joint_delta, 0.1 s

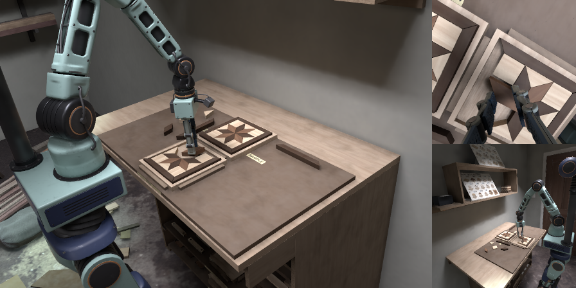R joints -22 25 -21 128 17 30 35, 399 27 79, -1 0 -100, -72 -70 1, 30. Torso joints 439. Base. Camera -188 -957 736, 49 71 -50, 78 -61 -10

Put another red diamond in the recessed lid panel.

R505507505501505492495490 B500500500
